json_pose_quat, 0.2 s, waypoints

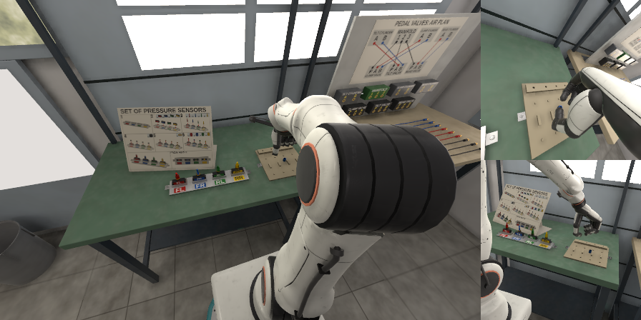R 557 -224 956, -1 1 -100, 72 -70 -2, 9, tips 24 45 155, 25 89 156, 9 62 105, -14 57 94, -30 55 84. Base. Camera 19 131 1492, 68 -21 -70, -30 -95 0
{"arm": {"position": [0.557, -0.224, 0.956], "rotation": [0.008, -0.922, -0.388, 0.005], "gripper": 0.009, "thumb": [0.024, 0.045, 0.155], "index": [0.025, 0.089, 0.156], "middle": [0.009, 0.062, 0.105], "ring": [-0.014, 0.057, 0.094], "little": [-0.030, 0.055, 0.084]}, "base": [0.000, 0.000, 0.000]}

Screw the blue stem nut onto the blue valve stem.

{"arm": {"position": [0.557, -0.250, 0.931], "rotation": [0.002, -0.892, -0.452, -0.001], "gripper": 0.008, "index": [0.025, 0.088, 0.156], "middle": [0.009, 0.061, 0.105], "ring": [-0.015, 0.057, 0.094], "little": [-0.030, 0.055, 0.085]}}
